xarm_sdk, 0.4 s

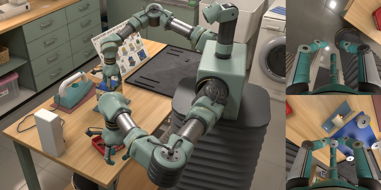R 555 -115 156, 0 0 -100, 15 -99 0, 19, tips 0 -18 146, 16 10 146, -13 7 146. L 336 403 225, 0 0 -100, 71 -70 0, 37, tips 0 27 146, 23 -13 146, -23 -13 146. Base. Camera 15 1153 1060, 23 -79 -57, -96 -28 0
right.set_servo_cartesian([555.3, -115.1, 156.3, -179.9, -0.1, 8.5])
right.set_gripper_position(111)
right.move_thumb(0.0, -17.9, 146.5)
right.move_index(15.7, 10.0, 146.1)
right.move_middle(-13.4, 7.3, 145.9)
left.set_servo_cartesian([335.7, 403.1, 224.8, -179.9, 0.0, 45.6])
left.set_gripper_position(224)
left.move_thumb(0.0, 26.9, 146.2)
left.move_index(23.0, -13.1, 146.3)
left.move_middle(-23.3, -13.3, 146.5)
base.move(0.0, 0.0, 0.0)

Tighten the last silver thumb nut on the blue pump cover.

right.set_servo_cartesian([557.4, -116.0, 157.1, -179.9, -0.1, -57.2])
right.set_gripper_position(21)
right.move_thumb(0.0, 1.1, 136.5)
right.move_index(-5.7, -4.9, 131.4)
right.move_middle(7.6, -3.5, 132.0)
left.set_servo_cartesian([335.9, 402.9, 224.8, -179.8, -0.1, 45.6])
left.move_thumb(0.0, 26.3, 146.2)
left.move_index(23.0, -13.2, 146.2)
left.move_middle(-23.3, -12.7, 146.4)
base.move(0.1, -0.2, 0.0)
